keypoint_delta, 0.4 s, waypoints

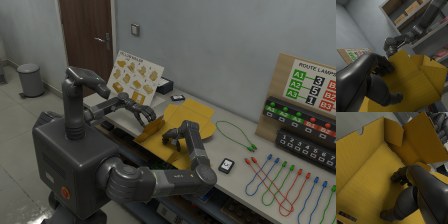R 82 938 1108, 9 98 16, -78 -3 62, 77, tips 12 0 124, 21 91 126, 4 93 125, -13 94 122, -27 94 108. L -56 859 1194, 56 67 -49, -51 74 44, 55, tips 15 -12 125, 21 -82 125, 4 -82 125, -13 -83 122, -27 -85 109. Base. Camera 1805, 4 54 84, 100 -7 0

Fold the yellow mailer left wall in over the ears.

R501511499496501503503500497t502501501i500502500m500500500r500500500l500501499 L460477536480511517485531513t500500500i500500500m500500501r500500500l500500500 B500500500
